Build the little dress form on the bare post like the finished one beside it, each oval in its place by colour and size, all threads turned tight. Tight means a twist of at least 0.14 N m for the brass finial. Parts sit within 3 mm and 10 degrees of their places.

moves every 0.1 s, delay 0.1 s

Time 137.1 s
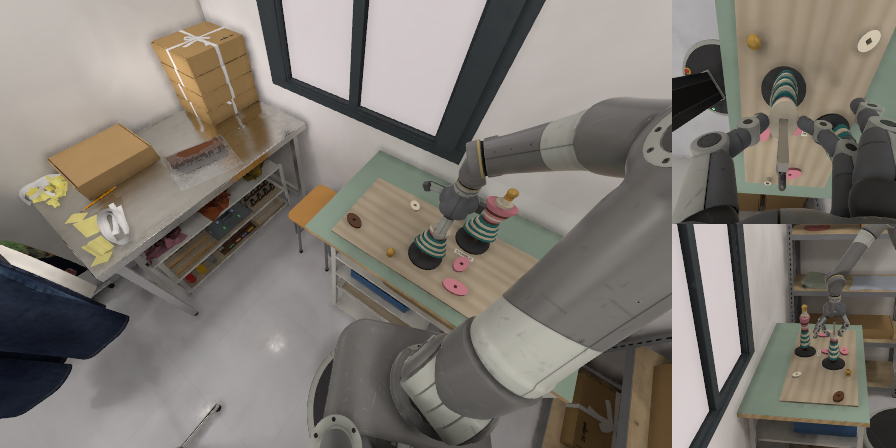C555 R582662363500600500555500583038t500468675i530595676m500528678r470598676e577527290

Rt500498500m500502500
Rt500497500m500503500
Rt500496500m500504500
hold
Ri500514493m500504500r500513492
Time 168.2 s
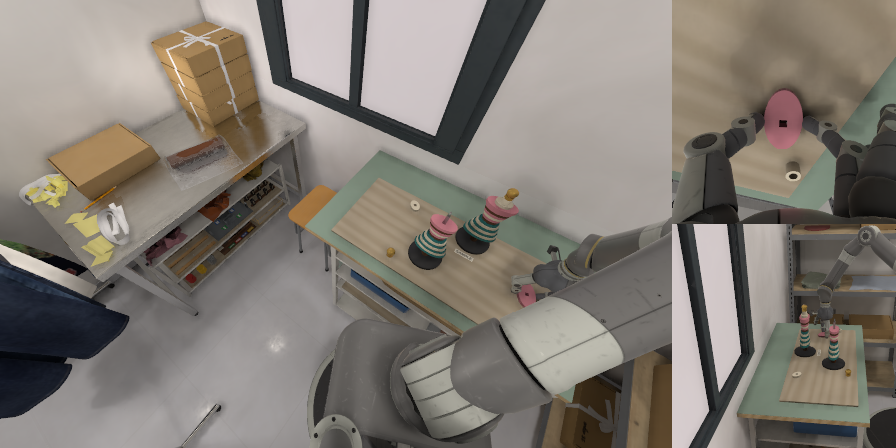C555 R661703325500600500595500470050t500461676i530621660m500535677r470621660e616554288

Ri500492506r500492506
R501502499i500492505r500492506
R501497500i500492505r500492505
R499489502499499499500i500492505m500490498r500492505
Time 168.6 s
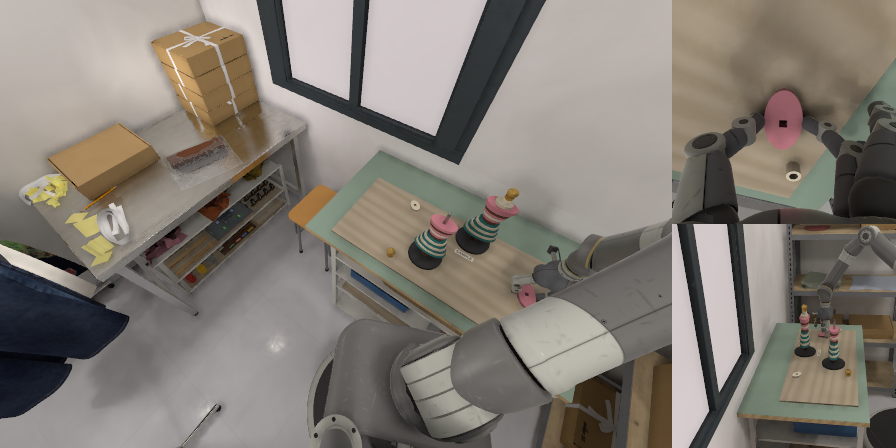C555 R661703325500600500595500470050t500462676i530611667m500534677r470612667e616554287

R494475506499497499500i500492505m500489498r500492505
R490463510500496500500i500492505r500492505
R485453516500494500500i500492504
R481447520500492500500
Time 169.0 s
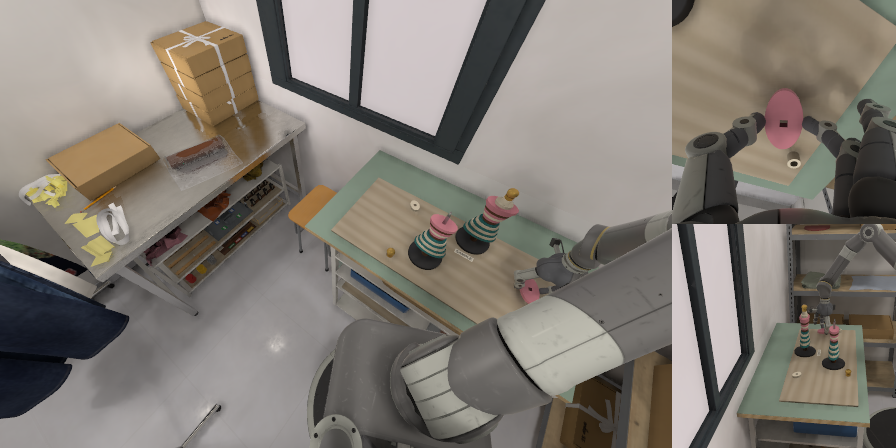C555 R658693327501600500596499474049t500463676i530601673m500535678r470603673e610547287

R479445523500491500500
R477445523499490501500i500498501e472475492
R476445524499489501500
R475446524500489501500
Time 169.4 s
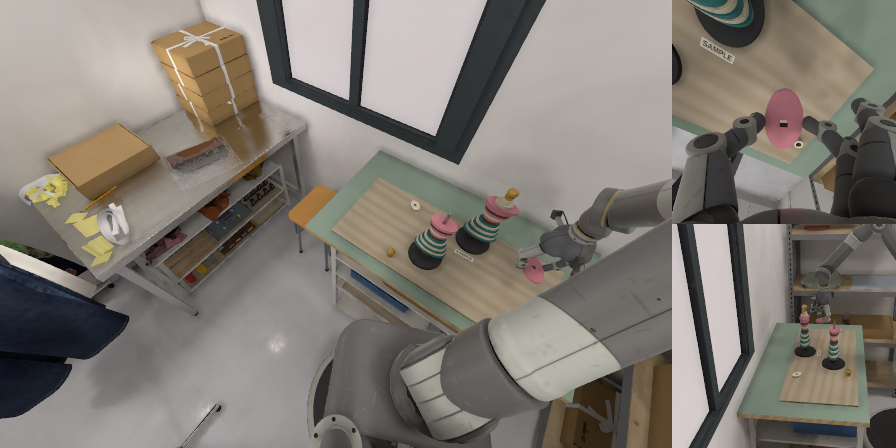C555 R649669337501600500599499487049t500463676i530596676m500535678r470599675e597535284

R472447525500488501500
R471448524500486501500
R469450524500485501500
R465453525499484501500
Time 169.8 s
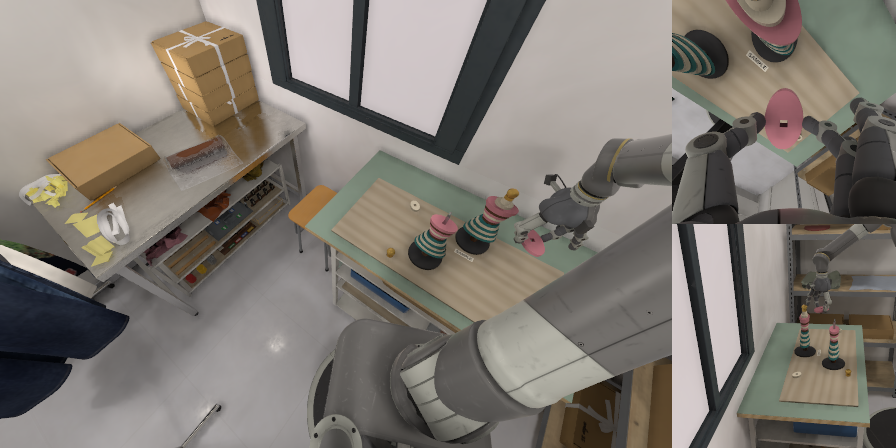C555 R637646347501600501600499506049t500463676i530595676m500535678r470599675e583526281

R460457525499484501500
R456464525500483501500
R449478521500481501500
R444494516499478501500e484495496
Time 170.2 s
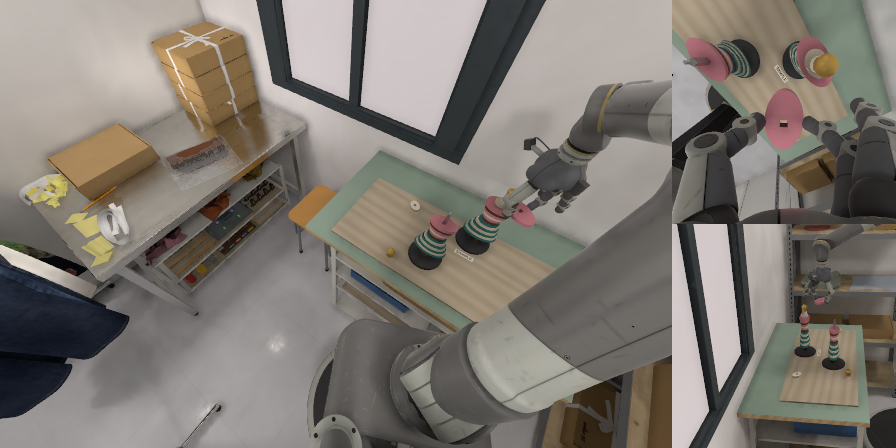C555 R617625359501600501594499534049t500463676i530595676m500535678r470599675e569520279

R442507510499475501500e486496496
R445514506500475501500e487496497
R452517503500478501500
R462516501500482500500
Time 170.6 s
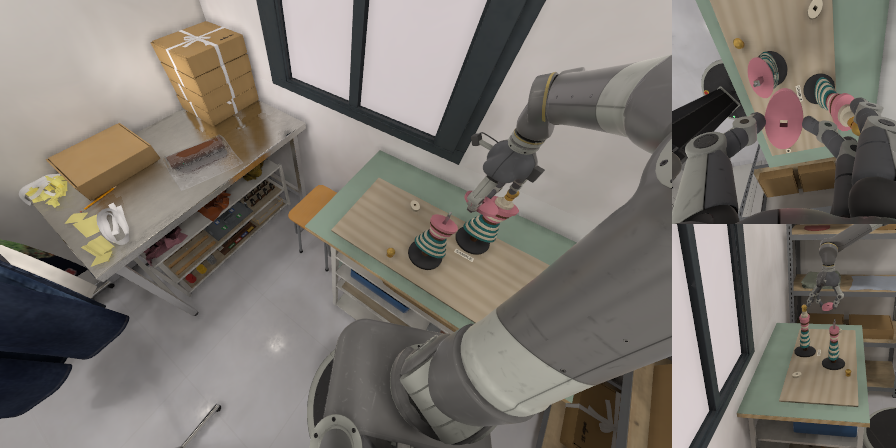C555 R592629363500600500575500566049t500463676i530595676m500535678r470599675e564519278

R475513501500488501500
R485509500500493501500
R494505500
R499501500500499500500
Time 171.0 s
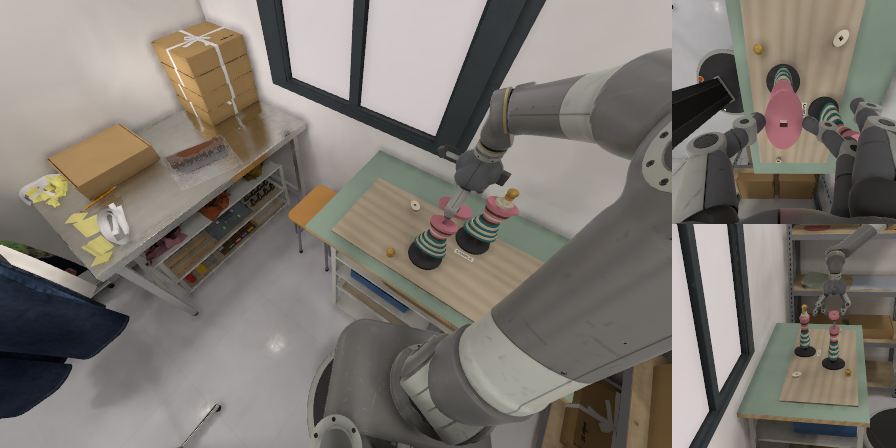C555 R582634364500600500563500578049t500463676i530595676m500535678r470599675e563519279

hold
hold
R500503499
R500506499500501501500
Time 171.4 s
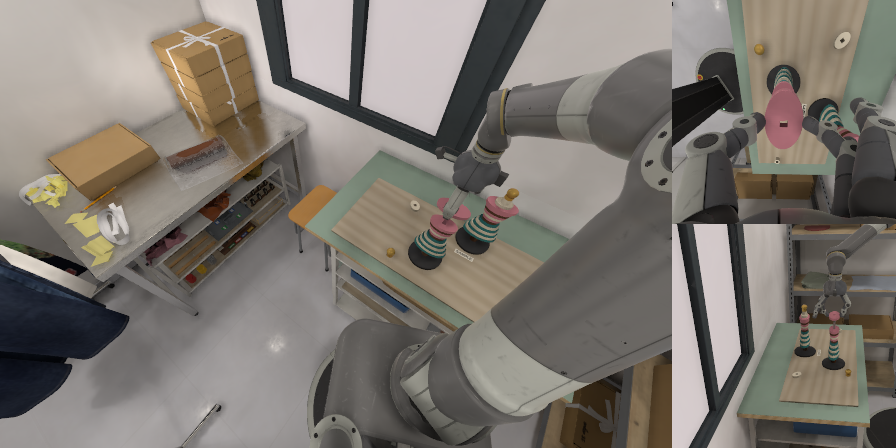C555 R582634364500600500562500578049t500463676i530595676m500535678r470599675e563519279

R500508499
R500509500
R500509500
R500509500
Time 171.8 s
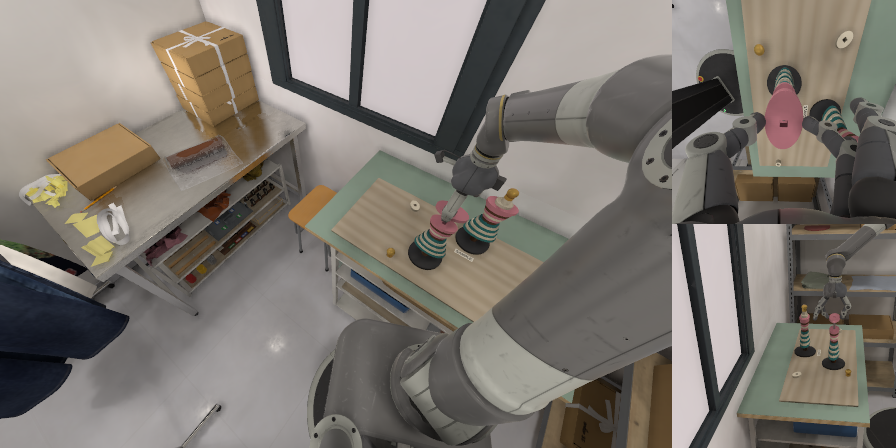C555 R582638363499600500563501578049t500463676i530595676m500535678r470599675e564519280

R500510500
R499512500
R499515500501500499500
R500516500
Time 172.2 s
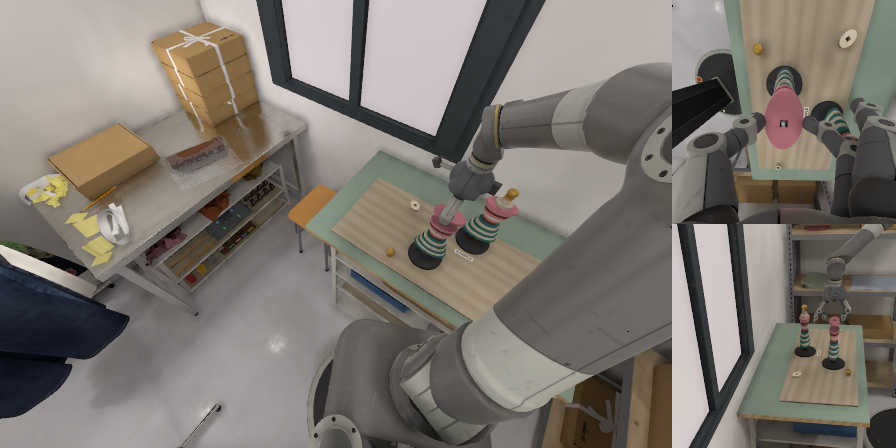C555 R582642363499600499563501578049t500463676i530595676m500535678r470599675e566520282

R501514500500500500500
R501511500
R500508500
R500506500t500506499m500492499
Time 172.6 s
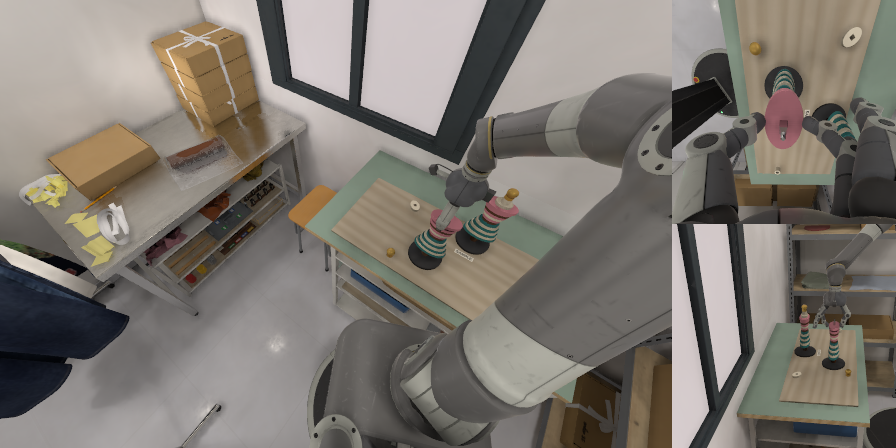C555 R582649363500600500563500578049t500463676i530595676m500535678r470599675e568522284

R500503500t500502500m500497500
R500501500t500499500m500501500
Rt500498500m500502500
Rt500496500m500503500
